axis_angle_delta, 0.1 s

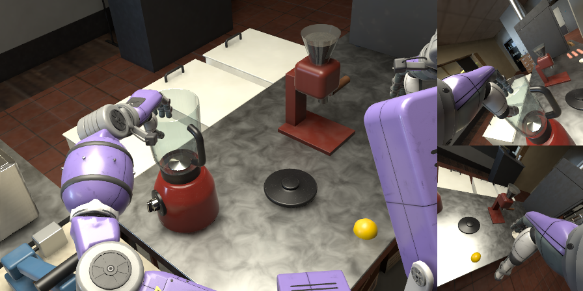R 482 -50 409, 0 0 -100, 100 0 0, 96, tips 15 -12 123, 21 106 124, 4 106 125, -13 107 122. L 579 441 350, 44 -17 -88, -84 27 -47, 34, tips 15 -22 125, 21 -72 125, 4 -71 125, -13 -72 121. Camera -298 280 977, 78 4 -62, -2 -100 -9

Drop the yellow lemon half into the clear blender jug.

right position: 0.0 0.0 0.0
left position: -0.1 -2.2 3.5; rotation: -0.14 0.79 -0.60 3.4; gripper: 6.5; thumb: 0.0 1.8 0.0; index: 0.0 -1.7 0.0; middle: 0.0 -1.7 0.0; ring: 0.0 -1.7 0.0
